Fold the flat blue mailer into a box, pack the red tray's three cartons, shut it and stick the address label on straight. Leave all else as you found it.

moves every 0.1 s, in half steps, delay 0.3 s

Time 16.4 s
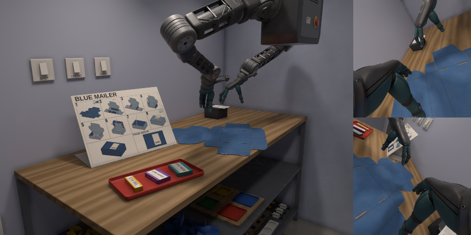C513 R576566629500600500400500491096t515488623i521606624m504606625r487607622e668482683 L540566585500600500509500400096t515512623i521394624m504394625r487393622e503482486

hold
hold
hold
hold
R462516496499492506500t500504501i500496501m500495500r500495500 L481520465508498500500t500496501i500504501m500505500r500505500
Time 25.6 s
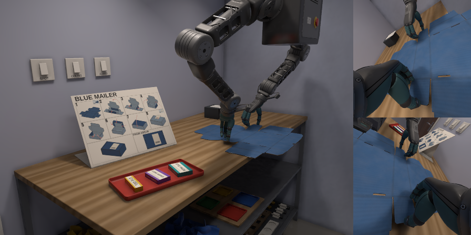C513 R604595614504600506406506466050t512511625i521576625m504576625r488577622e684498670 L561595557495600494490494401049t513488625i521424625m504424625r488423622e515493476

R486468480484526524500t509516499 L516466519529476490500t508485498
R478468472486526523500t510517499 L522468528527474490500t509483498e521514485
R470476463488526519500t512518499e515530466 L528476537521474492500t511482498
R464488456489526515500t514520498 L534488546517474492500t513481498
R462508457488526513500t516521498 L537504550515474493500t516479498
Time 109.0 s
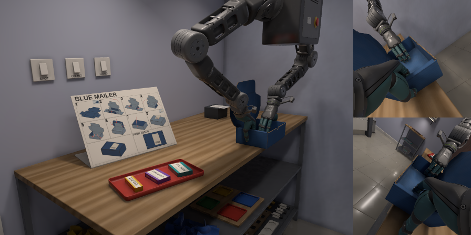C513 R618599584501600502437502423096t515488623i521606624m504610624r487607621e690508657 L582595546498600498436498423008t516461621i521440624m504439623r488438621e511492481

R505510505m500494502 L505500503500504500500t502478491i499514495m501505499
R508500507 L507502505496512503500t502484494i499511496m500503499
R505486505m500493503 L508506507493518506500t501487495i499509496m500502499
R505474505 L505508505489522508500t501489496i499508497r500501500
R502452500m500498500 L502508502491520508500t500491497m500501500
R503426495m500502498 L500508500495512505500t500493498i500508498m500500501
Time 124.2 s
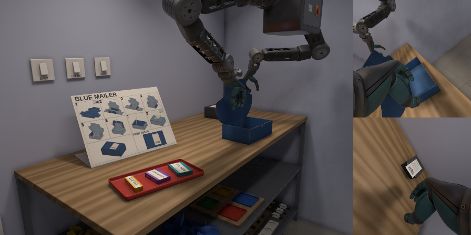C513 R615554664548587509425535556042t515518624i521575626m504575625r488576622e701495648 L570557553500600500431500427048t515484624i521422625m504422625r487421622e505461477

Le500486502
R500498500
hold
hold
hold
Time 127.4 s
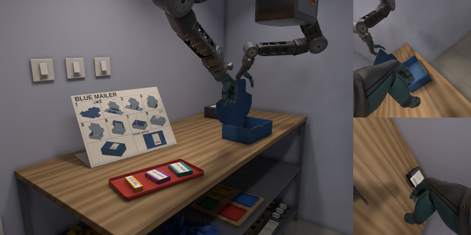C513 R603548649548587509425535556042t515518624i521575626m504575625r488576622e688486632 L557551537500600500431500427048t515484624i521422625m504422625r487421622e499458454

Le523516483
Le523516483
Le525516483
Le525516485
L502500500e523514485
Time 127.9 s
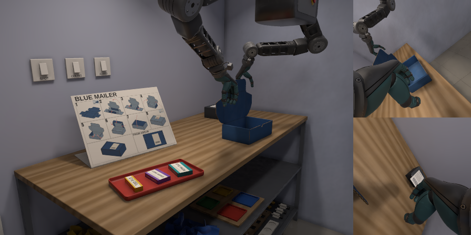C513 R603548649548587509425535556042t515518624i521575626m504575625r488576622e688486632 L557551537500600500431500427048t515484624i521422625m504422625r487421622e505462449

Le525516485
Le525516485
hold
hold
hold
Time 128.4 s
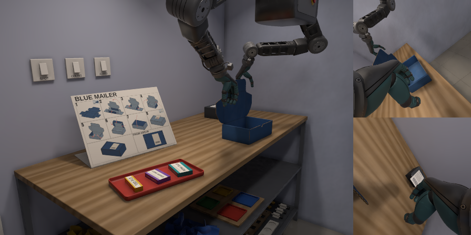C513 R603548649548587509425535556042t515518624i521575626m504575625r488576622e688486632 L557550537500600500431500427048t515484624i521422625m504422625r487421622e511466445

hold
hold
hold
L503500505500502500500
L507498515502504502500e511518502
L514494526506508501500e521532504
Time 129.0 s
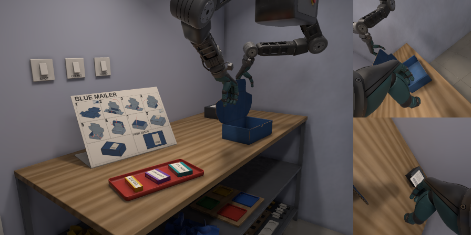C513 R603548649548587509425535556042t515518624i521575626m504575625r488576622e688486632 L557550537500600500431500427048t515484624i521422625m504422625r487421622e513467443

L518490535509510502500e530542506
L519488543511510502500e535552509
L520486549513510503500e545558511
L519484551513510505500e560564512
L513480552513510505500e572566514
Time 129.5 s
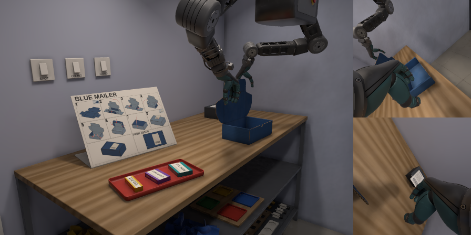C513 R603548649548587509425535556042t515518624i521575626m504575625r488576622e688486632 L560549543499600505427502431048t515484624i521422625m504422625r487421622e516472444

L506480550511506504500e586566513
L498482541509504504500e599562512
L492486530507500505500e609554512
L485492517503496505500e617546512
L482498500498494502500e623536511
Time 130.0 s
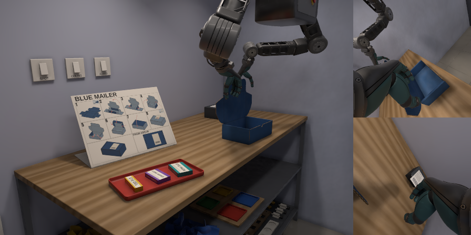C513 R603548649548587509425535556042t515518624i521575626m504575625r488576622e688486632 L563545556496599516422507437048t515484624i521422625m504422625r487421622e532488447

L478504484496492501500e625524513
L479512470492492500500e621512514
L483518457489492498500e616502517
L489522447487492495500e608494516
L494522442486492493500e597488517
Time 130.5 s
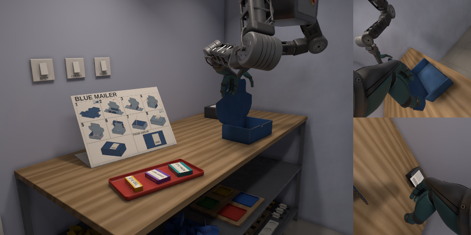C513 R603548649548587509425535556042t515518624i521575626m504575625r488576622e688486632 L558544557493598516425506434048t515484624i521422625m504422625r487421622e561498450

L498520441484492493500e583484517
L503518446487494495500e568484514
L505514456489496496500e553486511
L506510468493496495500e537490509
L502504481495498497500e520494506
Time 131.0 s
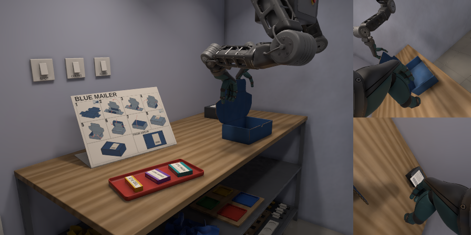C513 R603548649548587509425535556042t515518624i521575626m504575625r488576622e688486632 L556549543497600505430501429048t515484624i521422625m504422625r487421622e586497454

hold
hold
hold
hold
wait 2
L502500502
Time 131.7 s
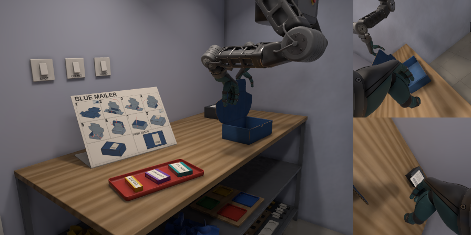C513 R603548649548587509425535556042t515518624i521575626m504575625r488576622e688486632 L557551537500600500431500428048t515484624i521422625m504422625r487421622e595494456

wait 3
Le494500493
Le465496470
L498500498e432492449
Le412486439
L498500500e406484442
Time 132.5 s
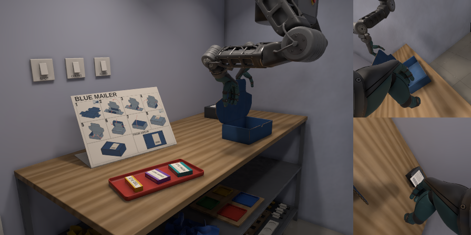C513 R603548649548587509425535556042t515518624i521575626m504575625r488576622e688486632 L557551538500600500431500428048t515484624i521422625m504422625r487421622e594494456

Le404480449
Le401476455
L498498500e400472463
L498500500500500502500e400470472
L498500500e401468478
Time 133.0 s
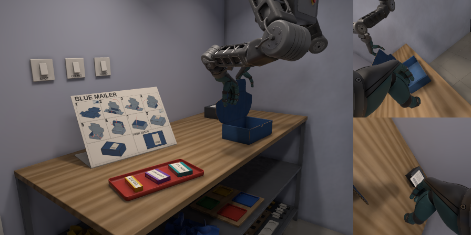C513 R603548649548587509425535556042t515518624i521575626m504575625r488576622e688486632 L557551538500600500431500428048t515484624i521422625m504422625r487421622e574491443

Le405468485
Le407466493
Le412466498
L498500500e417466505
Le424466508
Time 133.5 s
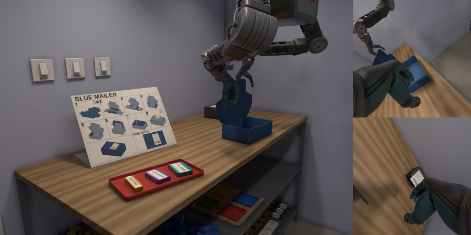C513 R603548649548587509425535556042t515518624i521575626m504575625r488576622e688486632 L557551538499600500431499428048t515484624i521422625m504422625r487421622e550484436

Le429468513
Le435470513
Le442472516
Le448472517
Le453474518
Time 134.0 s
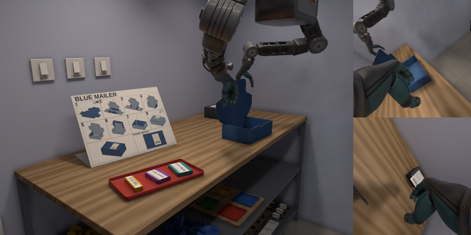C513 R603548649548587509425535556042t515518624i521575626m504575625r488576622e688486632 L557551537499600500431499428048t515484624i521422625m504422625r487421622e529476437

Le459478517
L498500502e461480518
Le465482518
Le467480517
Le467480517
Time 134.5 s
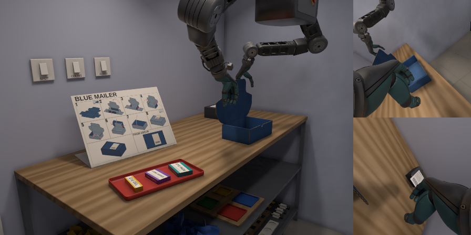C513 R603548649548587509425535556042t515518624i521575626m504575625r488576622e688486632 L557551537500600500431499428048t515484624i521422625m504422625r487421622e517469442

Le469480517
L500500500500498500500e473482516
Le475484517
Le475484517
Le475484519
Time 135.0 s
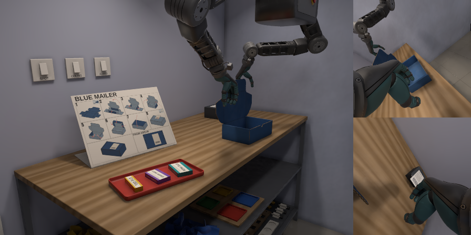C513 R603548649548587509425535556042t515518624i521575626m504575625r488576622e688486632 L557551538500600500431500428048t515484624i521422625m504422625r487421622e508465446

hold
hold
hold
hold
L500506502
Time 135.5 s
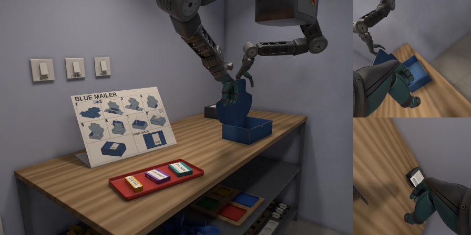C513 R603548649548587509425535556042t515518624i521575626m504575625r488576622e688486632 L557551537500600500431499427048t515484624i521422625m504422625r487421622e503461450

L507544503e498524519
L513584503
L508594498500496500500
L498578488502488500500
L481556475502478500500
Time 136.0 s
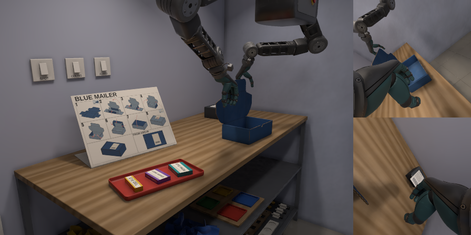C513 R603548649548587509425535556042t515518624i521575626m504575625r488576622e688486632 L558553538500600500431500427048t515484624i521422625m504422625r487421622e503463452

L473542469500470500500
L464528465500466500500
L459520460500464502500
L454512456500462502500
L452510455500460500500
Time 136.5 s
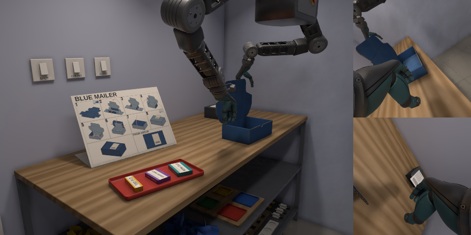C513 R603548649548587509425535556042t515518624i521575626m504575625r488576622e688486632 L556571534500600500442500419048t515484624i521422625m504422625r487421622e507469452

L450508455500460500500
L450506455500460502500
L452506457500460502500
L454506456502460500500
L452508457502458500500
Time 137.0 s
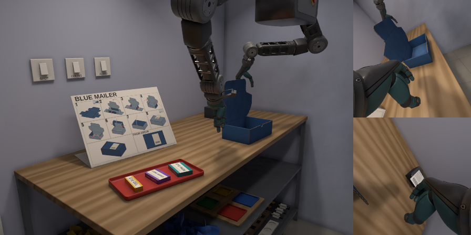C513 R603548649548587509425535556042t515518624i521575626m504575625r488576622e688486632 L545575524500600500471500404048t515484624i521422625m504422625r487421622e514464440

L452508455500458500500
L454508454500458500500
L450506455500458502500
L452506455500458502500
L452506455500458502500
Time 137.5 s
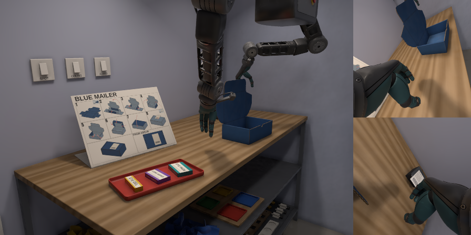C513 R603548649548587509425535556042t515518624i521575626m504575625r488576622e688486632 L533577513501600500506500400048t515484624i521422625m504422625r487421622e527461430

L450506455500460500500
L451506453500458500500
L449506453498458500500
L454508454498458502500
L450506457500460502500
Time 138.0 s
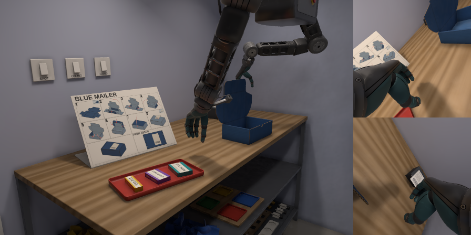C513 R603548649548587509425535556042t515518624i521575626m504575625r488576622e688486632 L521578502501600501541500409048t515484624i521422625m504422625r487421622e544461424

L452508455500460500500
L452506455500460500500e531514504
L452506457500458500500e532518506
L452506457500458502500e530520508
L452506455500458502500e526522509
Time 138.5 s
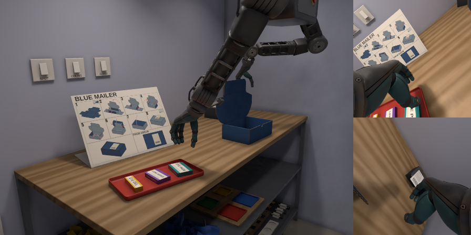C513 R603548649548587509425535556042t515518624i521575626m504575625r488576622e688486632 L508580491500600500570500429048t515484624i521422625m504422625r487421622e556464423

L450506455500460502500e523524512
L452506455500458500500
L452506457500458500500
L452506457500458500500
L452506457500460500500
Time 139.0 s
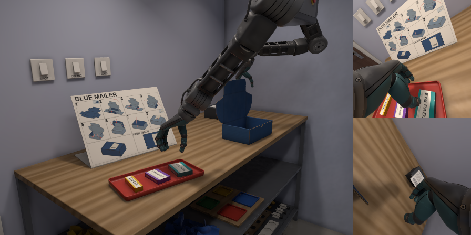C513 R603548649548587509425535556042t515518624i521575626m504575625r488576622e688486632 L496582479500600500591500458048t515484624i521422625m504422625r487421622e563469425

L452506455498460500500
L452506455498460500500
L452506455500458500500
L450506455500458500500e490530520
L452506457500458500500e486532523
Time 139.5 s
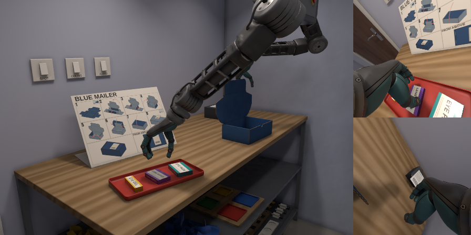C513 R603548649548587509425535556042t515518624i521575626m504575625r488576622e688486632 L484583468500600500600500492048t515484624i521422625m504422625r487421622e565475429

L452506457498460500500e483532526
L452506457500460500500e481532528
L455506458500462500500e477532527
L457504462500464502500e477528525
L472504471498474500500
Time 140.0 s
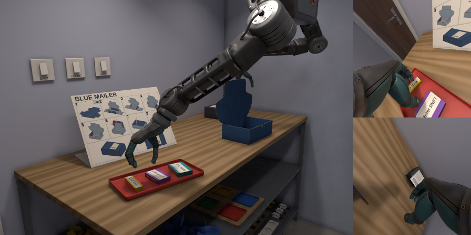C513 R603548649548587509425535556042t515518624i521575626m504575625r488576622e688486632 L472585457501600500596499528048t515484624i521422625m504422625r487421622e562483434

L485502485498486500500
L495502495
L498500498
L500500500500500500500
hold
